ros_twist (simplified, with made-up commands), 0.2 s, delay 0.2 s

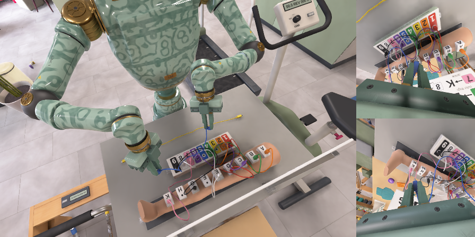R 525 -209 281, 37 6 -93, -64 74 -21, 11. L 443 36 251, 46 -8 -88, 59 77 24, 11. Base. Camera 716 -163 825, -52 15 -84, 40 91 -9

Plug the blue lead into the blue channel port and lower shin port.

right_twist: {linear: {x: 0.111, y: 0.062, z: -0.164}, angular: {x: 0.50, y: -0.32, z: -0.35}}
right_gripper: {position: 0.000}
left_twist: {linear: {x: 0.022, y: -0.024, z: -0.217}, angular: {x: -0.50, y: -0.30, z: 0.40}}
left_gripper: {position: 0.000}
cmd_vel: {linear: {x: 0.000, y: 0.000}, angular: {z: 0.00}}
